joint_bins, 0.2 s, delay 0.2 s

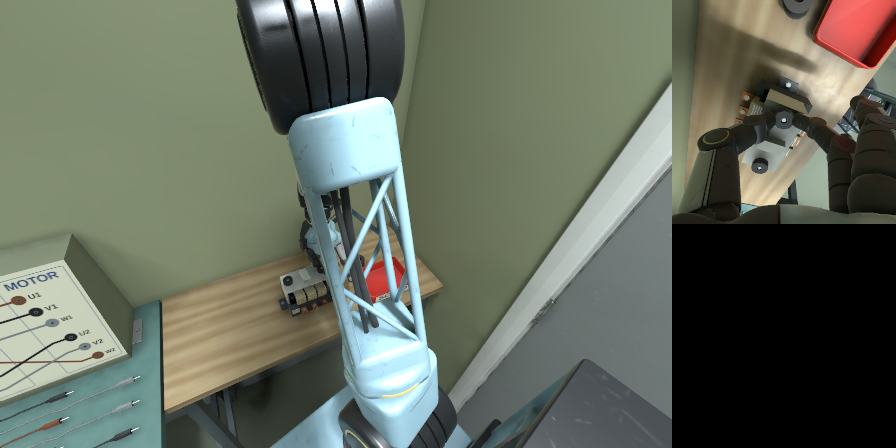R joints -7 16 -29 130 12 36 140, 499 -152 970, -1 -1 -100, -99 -17 1, 21, tips 0 -23 174, 30 95 176, 0 21 177, -30 94 176. Torso joints 488. Camera 8 154 1647, 61 -44 -66, -59 -81 0

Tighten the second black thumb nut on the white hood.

125 128 124 128 131 128 142 9 128 127 129 128 128 128 128 129 129 128 128 128 128
